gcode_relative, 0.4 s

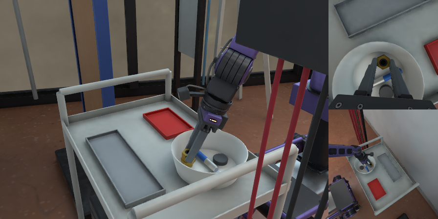R 610 22 825, 30 -17 -94, -50 -86 0, 29. Camera 971 521 1273, -44 -77 -47, -87 49 1

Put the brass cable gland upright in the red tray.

G91 G1 X0.9 Y-0.5 Z19.0 A0.0 B0.0 C0.0 S0.1
